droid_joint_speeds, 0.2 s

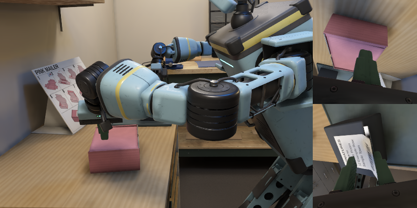R joints 141 98 -113 108 -62 79 -161, 383 -450 108, 11 53 -84, -17 -82 -54, 31. L joints 111 48 -79 93 -72 74 -46, 556 179 135, 2 -53 -85, 100 3 1, 0. Torso joints 390. Base. Camera 435 1100 457, -3 -97 -25, -100 4 -4

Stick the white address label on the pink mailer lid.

[-0.01, 0.02, 0.02, -0.02, -0.01, 0.04, -0.03, 0.91, 0.00, 0.00, 0.00, 0.00, 0.00, 0.00, 0.00, 1.00, 0.000, 0.000, 0.000, 0.00]
